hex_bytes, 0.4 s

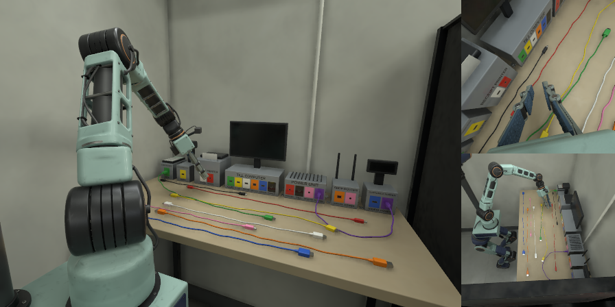R -113 264 918, 49 85 19, 35 1 -94, 25. Base. Camera 363, 0 19 98, 100 -2 0

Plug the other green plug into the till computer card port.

A0BC189435EA7DFB5CD1E800800800
